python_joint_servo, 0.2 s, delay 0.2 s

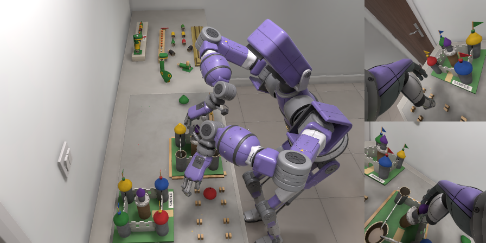R joints 145 27 -103 125 -106 90 -68, 455 -41 1029, 0 0 -100, 97 -26 0, 26, tips 14 24 125, 24 64 126, 6 67 125, -10 42 59. L joints 143 45 -110 111 70 -94 108, 539 221 1020, 0 0 -100, -70 -71 0, 63, tips 15 -8 125, 24 -86 126, 6 -86 125, -10 -40 66. Torso joints 397. Base. Camera 715 859 1976, -15 -70 -69, -97 23 -2
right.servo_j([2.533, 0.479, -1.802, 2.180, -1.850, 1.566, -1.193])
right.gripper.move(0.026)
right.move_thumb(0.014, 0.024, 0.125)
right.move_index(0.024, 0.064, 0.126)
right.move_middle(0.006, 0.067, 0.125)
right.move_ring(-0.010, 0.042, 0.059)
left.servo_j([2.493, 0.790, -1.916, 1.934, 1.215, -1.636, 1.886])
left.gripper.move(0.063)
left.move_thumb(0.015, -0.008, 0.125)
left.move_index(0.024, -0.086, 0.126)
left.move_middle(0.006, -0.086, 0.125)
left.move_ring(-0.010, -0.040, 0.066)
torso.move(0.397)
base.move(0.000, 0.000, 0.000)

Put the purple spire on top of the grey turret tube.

right.servo_j([2.523, 0.485, -1.801, 2.172, -1.851, 1.553, -1.200])
right.gripper.move(0.011)
right.move_thumb(0.016, 0.030, 0.124)
right.move_index(0.023, 0.061, 0.125)
right.move_middle(0.006, 0.064, 0.124)
right.move_ring(-0.010, 0.042, 0.058)
left.move_middle(0.006, -0.085, 0.125)
